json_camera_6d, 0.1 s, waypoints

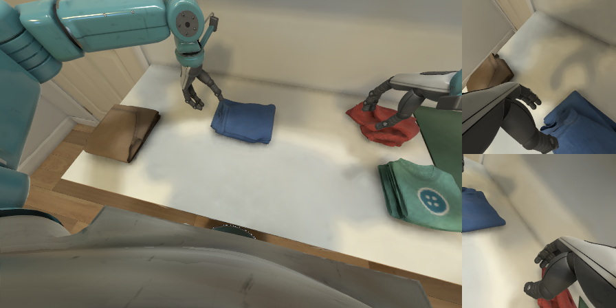R 356 -95 380, 0 47 88, -5 -88 47, 42, tips 15 19 124, 21 75 126, 4 75 125. L -69 -169 492, 52 52 68, 81 -6 -58, 70, tips 15 -5 124, 21 -89 125, 4 -89 125. Base. Head 12 62. Camera 452, 0 -47 -88
{"right": {"position": [0.356, -0.095, 0.380], "rotation": [-0.999, 0.046, -0.024, -0.052, -0.882, 0.468], "gripper": 0.042, "thumb": [0.015, 0.019, 0.124], "index": [0.021, 0.075, 0.126], "middle": [0.004, 0.075, 0.125]}, "left": {"position": [-0.069, -0.169, 0.492], "rotation": [0.255, -0.854, 0.454, 0.813, -0.065, -0.578], "gripper": 0.070, "thumb": [0.015, -0.005, 0.124], "index": [0.021, -0.089, 0.125], "middle": [0.004, -0.089, 0.125]}, "base": [0.000, 0.000, 0.000], "head": [0.210, 1.082]}

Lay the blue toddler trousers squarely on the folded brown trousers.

{"right": {"position": [0.356, -0.095, 0.380], "rotation": [-0.998, 0.058, -0.030, -0.065, -0.881, 0.468], "gripper": 0.042, "thumb": [0.015, 0.018, 0.124], "index": [0.021, 0.076, 0.125], "middle": [0.004, 0.076, 0.125]}, "left": {"position": [-0.056, -0.162, 0.499], "rotation": [0.209, -0.862, 0.461, 0.805, -0.116, -0.582], "gripper": 0.070, "thumb": [0.015, -0.005, 0.124], "index": [0.021, -0.089, 0.125], "middle": [0.004, -0.089, 0.125]}, "base": [0.000, 0.000, 0.000], "head": [0.205, 1.074]}
